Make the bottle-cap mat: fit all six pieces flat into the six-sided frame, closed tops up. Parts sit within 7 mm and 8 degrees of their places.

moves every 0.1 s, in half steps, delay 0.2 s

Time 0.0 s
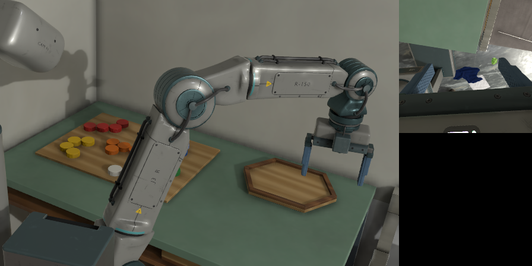C527 R583655505500600499598500479110e499602479

hold
B495500497
B483500488
B466501477
R499498493 B452501466
B444502462
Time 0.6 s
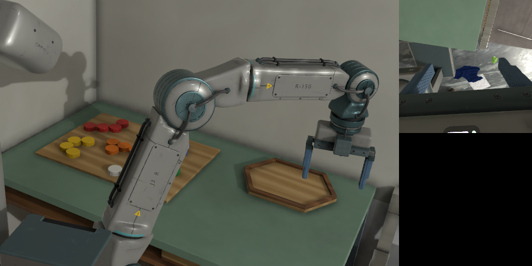C527 R583655499500600499597500477110e499602476

B445502463
R500500500 B452502467
B465501478
B482500490
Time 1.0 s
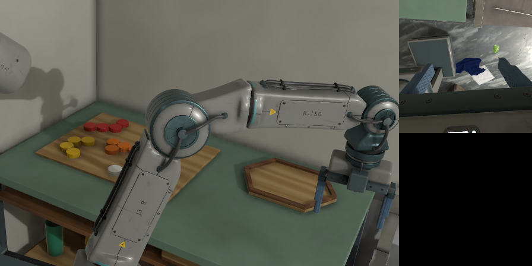C527 R583655465500600500594500467110e497602453

R501500507 B495500503
B501500514
B501500525
B501500535
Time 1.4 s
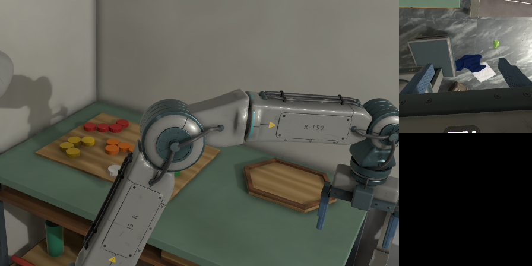C527 R582655456500600500594500465110e496602442

B500500545
R499500502 B500500554
B500500562
R497500501 B500500569
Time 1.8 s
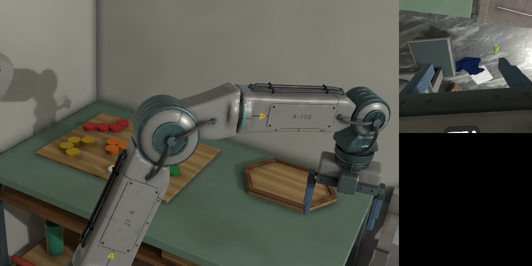C527 R577655469500600499597500475110e493602446

B500500576
B500500581
R499500502 B500500585
B500500587
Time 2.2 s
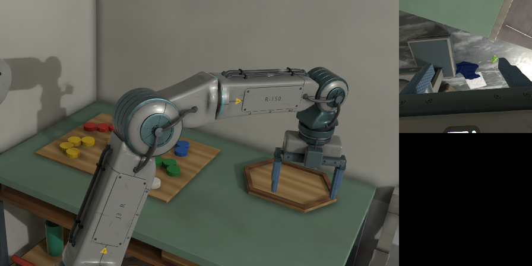C527 R562655491500600500600500494110e485602452

B500500588
B500500586
B500500584
B500500580
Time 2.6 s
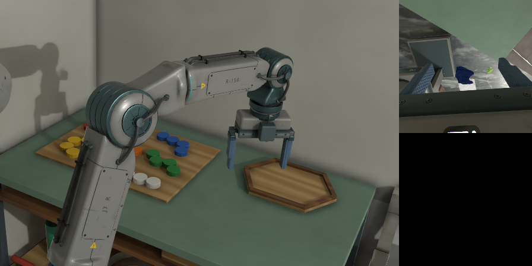C527 R539655514501600500598500518110e474602457

B500500576
B500500569
B500500561
R503500499 B500500552
